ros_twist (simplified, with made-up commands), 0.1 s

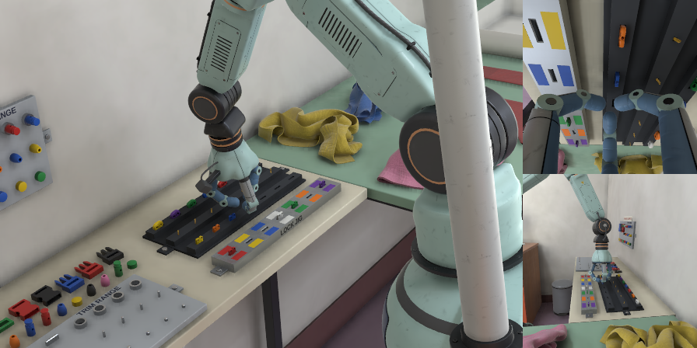R 412 -267 36, -5 -21 -98, 72 -69 11, 14, tips 0 -15 133, 13 7 133, -13 8 132. Base. Camera -175 1067 855, 34 -82 -46, -94 -34 -7

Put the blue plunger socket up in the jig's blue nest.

twist: {linear: {x: 0.028, y: 0.038, z: -0.040}, angular: {x: 0.00, y: 0.00, z: 0.00}}
gripper: {position: 0.014}
thumb: {thumb_x: 0.000, thumb_y: 0.000, thumb_z: 0.000}
index: {index_x: 0.000, index_y: 0.000, index_z: 0.000}
middle: {middle_x: 0.000, middle_y: 0.000, middle_z: 0.000}
cmd_vel: {linear: {x: 0.000, y: 0.000}, angular: {z: 0.00}}
